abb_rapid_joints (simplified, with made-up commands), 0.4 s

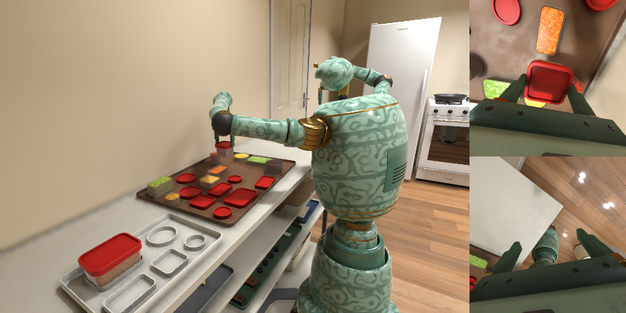R joints 165 66 -120 106 -115 141 -171, 412 -369 273, 1 0 -100, -42 -91 0, 110. L joints 117 53 -92 93 140 -122 12, 544 310 136, 2 0 -100, 94 34 2, 79. Torso joints 227. Base. Camera -460 1006 484, 76 -57 -33, -61 -79 -5
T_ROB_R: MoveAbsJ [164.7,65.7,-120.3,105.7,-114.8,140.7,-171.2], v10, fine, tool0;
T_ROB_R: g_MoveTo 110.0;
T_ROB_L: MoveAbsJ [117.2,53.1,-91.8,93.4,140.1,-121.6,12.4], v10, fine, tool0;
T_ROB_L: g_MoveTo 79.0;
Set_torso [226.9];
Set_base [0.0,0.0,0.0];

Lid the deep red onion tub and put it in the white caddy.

T_ROB_R: MoveAbsJ [164.7,65.7,-120.4,105.7,-114.9,140.7,-171.2], v10, fine, tool0;
T_ROB_L: MoveAbsJ [119.6,71.1,-92.4,110.2,143.6,-125.0,13.1], v300, fine, tool0;
T_ROB_L: g_MoveTo 69.0;
Set_base [0.0,-0.1,0.0];
